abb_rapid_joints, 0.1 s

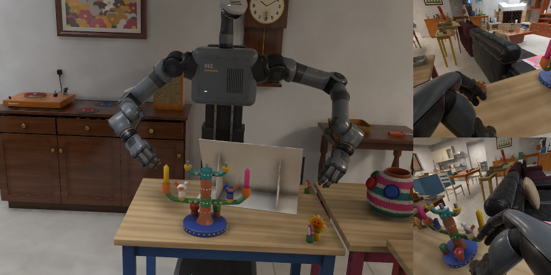R joints -14 48 0 121 83 -51 16, 464 -228 213, -10 71 -69, 99 15 1, 39, tips 17 19 124, 26 75 125, 6 75 125, -13 40 67. L joints -32 74 6 111 106 -33 -3, 424 402 165, -1 -54 -84, -100 0 1, 50, tips 17 -14 123, 27 -80 125, 6 -80 124, -13 -40 67. Torso joints 737. Base. Camera 1978 69 754, -96 -7 -28, -8 100 3
T_ROB_R: MoveAbsJ [-14.5,48.3,-0.3,121.4,83.1,-51.1,15.9], vmax, fine, tool0;
T_ROB_R: g_MoveTo 39.1;
T_ROB_R: Set_thumb [16.7,19.2,123.9];
T_ROB_R: Set_index [26.1,74.7,124.7];
T_ROB_R: Set_middle [5.6,74.9,124.7];
T_ROB_R: Set_ring [-13.1,40.3,67.0];
T_ROB_L: MoveAbsJ [-31.7,74.3,5.6,111.3,105.8,-32.5,-2.7], vmax, fine, tool0;
T_ROB_L: g_MoveTo 49.6;
T_ROB_L: Set_thumb [16.8,-13.7,123.3];
T_ROB_L: Set_index [26.5,-79.7,124.7];
T_ROB_L: Set_middle [5.6,-79.8,124.4];
T_ROB_L: Set_ring [-13.1,-40.5,66.5];
Set_torso [736.7];
Set_base [0.0,0.0,0.0];

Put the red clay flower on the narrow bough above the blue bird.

T_ROB_R: MoveAbsJ [-15.7,48.4,0.4,122.5,83.2,-51.0,15.8], vmax, fine, tool0;
T_ROB_R: g_MoveTo 39.3;
T_ROB_R: Set_thumb [16.8,19.6,123.9];
T_ROB_R: Set_index [25.9,74.6,124.7];
T_ROB_R: Set_middle [5.6,74.0,124.7];
T_ROB_R: Set_ring [-12.9,40.2,67.7];
T_ROB_L: MoveAbsJ [-33.4,74.1,7.2,112.1,106.1,-32.4,-3.2], vmax, fine, tool0;
T_ROB_L: Set_thumb [16.3,-13.9,123.3];
T_ROB_L: Set_index [26.4,-79.5,124.7];
T_ROB_L: Set_middle [5.6,-80.1,124.4];
T_ROB_L: Set_ring [-13.2,-40.4,66.6];
Set_base [-19.3,0.0,0.0];
